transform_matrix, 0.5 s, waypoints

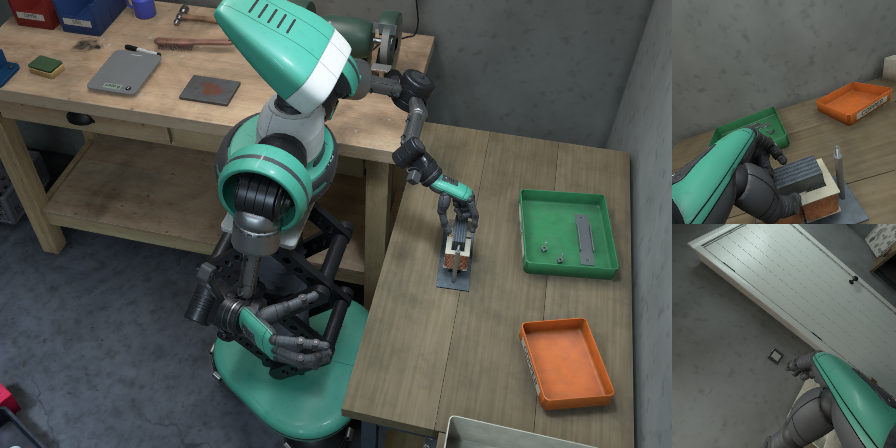R 256 -527 1227, 89 45 7, 44 -89 7, 96, tips 15 -12 123, 21 106 124, 4 106 125, -13 107 122, -28 104 102. L 442 6 965, 24 -34 -91, -97 -15 -19, 25, tips 15 -19 125, 15 -76 126, 6 -43 74, -10 -41 66, -21 -39 59. Base. Camera 506 -1221 2247, -20 66 -73, 96 28 -2
right matrix: -0.088 0.444 0.892 0.256 0.030 -0.894 0.448 -0.527 0.996 0.066 0.066 1.227; gripper: 0.096; thumb: 0.015 -0.012 0.123; index: 0.021 0.106 0.124; middle: 0.004 0.106 0.125; ring: -0.013 0.107 0.122; little: -0.028 0.104 0.102
left matrix: 0.073 -0.969 0.237 0.442 -0.927 -0.153 -0.343 0.006 0.369 -0.194 -0.909 0.965; gripper: 0.025; thumb: 0.015 -0.019 0.125; index: 0.015 -0.076 0.126; middle: 0.006 -0.043 0.074; ring: -0.010 -0.041 0.066; little: -0.021 -0.039 0.059
base: 0.000 0.000 0.000

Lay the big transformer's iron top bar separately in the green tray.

right matrix: -0.088 0.444 0.892 0.255 0.030 -0.894 0.448 -0.527 0.996 0.066 0.066 1.227
left matrix: 0.073 -0.968 0.238 0.442 -0.926 -0.154 -0.343 0.006 0.369 -0.196 -0.908 0.965; gripper: 0.000; thumb: 0.016 -0.038 0.121; index: 0.018 -0.050 0.121; middle: 0.006 -0.043 0.073; ring: -0.010 -0.041 0.065; little: -0.022 -0.039 0.059
